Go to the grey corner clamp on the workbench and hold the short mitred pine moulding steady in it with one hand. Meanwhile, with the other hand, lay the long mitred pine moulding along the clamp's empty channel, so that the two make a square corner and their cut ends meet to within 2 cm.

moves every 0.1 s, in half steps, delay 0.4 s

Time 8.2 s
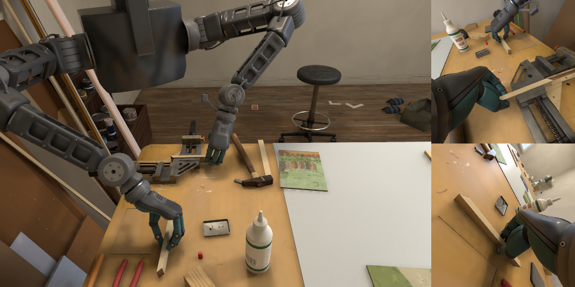C535 R464650362501592460600500502008t515531625i521554626m504553625r487551623e365558398 L487645443465593513500486599009t515464625i521441626m504439626r487439621e558545512

Rr501495498 Li499514495
hold
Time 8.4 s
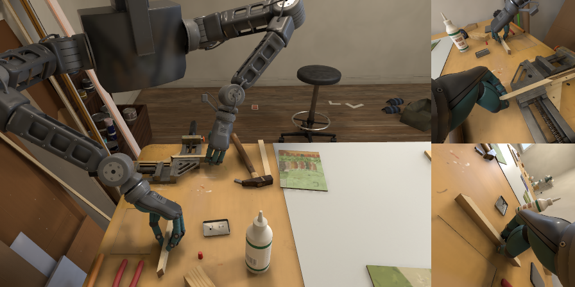C535 R464650362501592460600500502006t515532624i521553626m504553625r487551623e365558398 L487645443465593513500486599007t515463624i521442626m504440625r487440621e558545512

hold
R499490502
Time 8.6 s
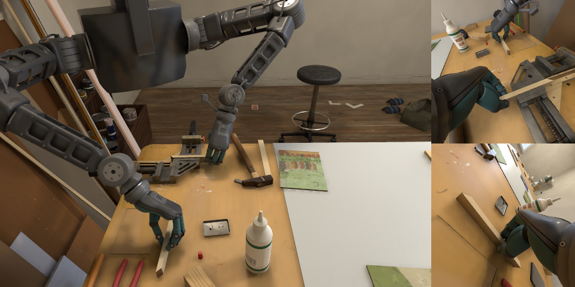C535 R464650362501592460600500502006t515532624i522553626m504553624r487551622e365558398 L487645443465593513500486599007t515463624i521442626m504440625r488440621e558545512

R500474504
R496456516
R494448533500498500500
R490458555502496501500
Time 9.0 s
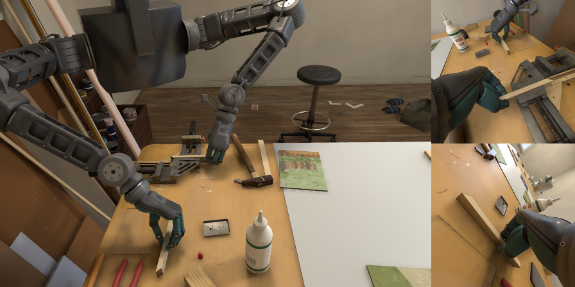C535 R464650362501592461600500502006t515532624i522553626m504553624r487551622e365557398 L487645443465593513500486599007t515463624i521442626m504440625r488440621e558545512

R486472571501496503500
R483486581501496503500t500521492i498485494m501498499r501495498
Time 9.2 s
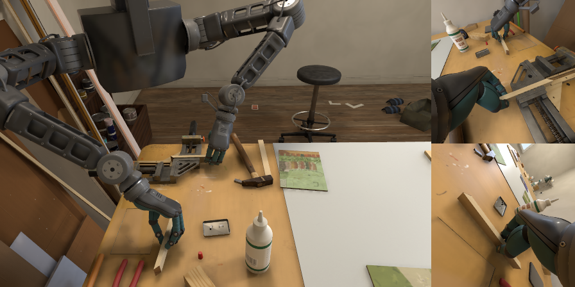C535 R464647363501592460600500502006t516532624i522554626m504553624r487550622e365556398 L487645443465593513500486599007t515463624i521442626m504440625r488440621e558545512

R484496584501494503500
R484502584501494503500
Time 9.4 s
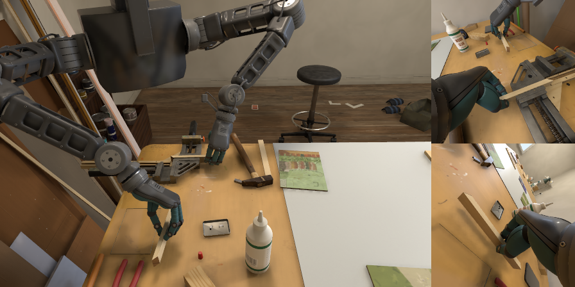C535 R463642366501592460600500503006t516532624i522554626m504553624r487550622e362553399 L487645443465593513500486599007t515463624i521442626m504440625r488440621e558545512

R484502584499496502500
R484504584499496502500
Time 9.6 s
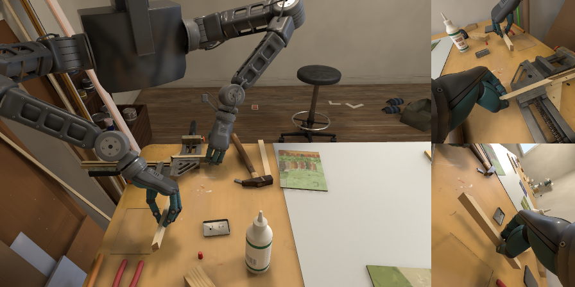C535 R461638376501592461600501505006t516532624i522554626m504553624r487550622e356552400 L487645443465593513500486599007t515463624i521442626m504440625r488440621e558545512

R484504579501494503500e495504502
R488502568e496500500
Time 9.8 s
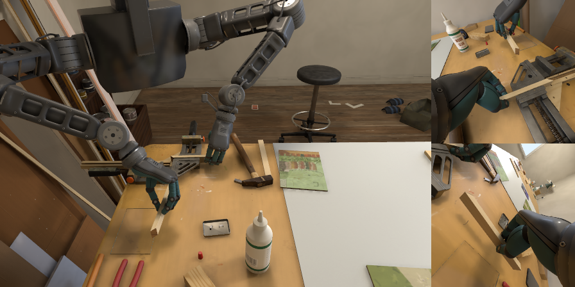C535 R460638382501592461600502506005t516533624i520554626m504553624r487549622e355553400 L487645443465593513500486599007t515463624i521442626m504440625r488440621e558545512

R490502551502498501500
R494500533502498501500
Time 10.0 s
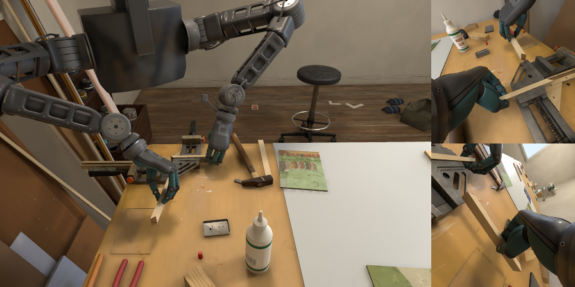C535 R458638391501592460600502508005t516533624i520555626m505553624r487549622e353554400 L487645443465593513500486599007t515463624i521442626m504440625r488440621e558545512

R498500517
hold
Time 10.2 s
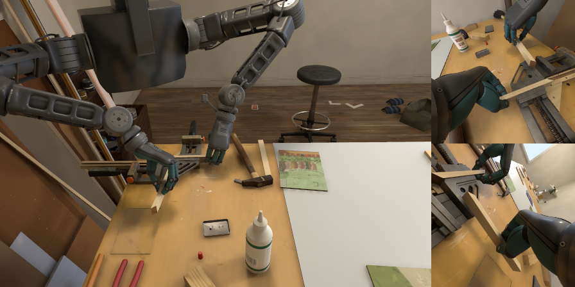C535 R456638400501592460599503510005t516533624i520555626m505553624r487549622e352555401 L487645443465593513500486599007t515463624i521442626m504440625r488440621e558545512

R499502502 Lt503481493r499502500
Rt499521493m500498500r501495498
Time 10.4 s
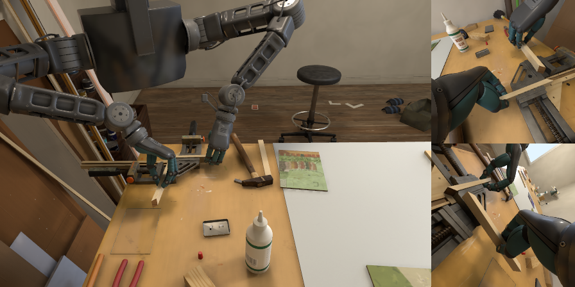C535 R455638406501592461599503511005t516533624i520555626m505553624r487549622e351555401 L487645443465593513500486599007t515463624i521442626m504440625r488440621e558545512

hold
R500502500500498500500
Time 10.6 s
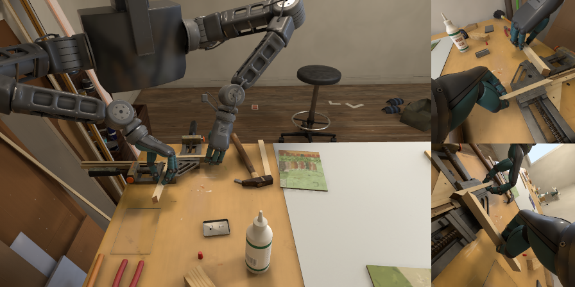C535 R455638408501592461599504511005t516533624i520555626m505553624r487549622e351555401 L487645443465593513500486599007t515463624i521442626m504440625r488440621e558545512

R500510500504490500500
R501520503507484499500
R503526504505488498500 Lr501503499
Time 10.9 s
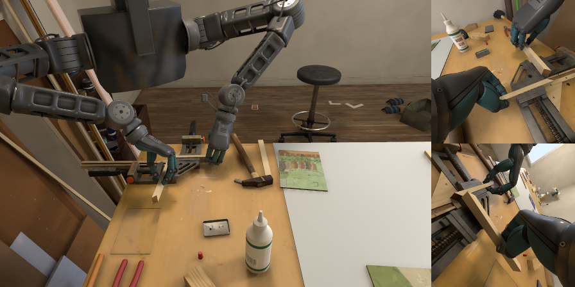C535 R455639408501592461599504511005t516533624i520555626m505553625r487549622e351556401 L487645443465593513500486599007t515463624i521442626m504440625r487440622e558545512

R505530507503494499500
R504524509
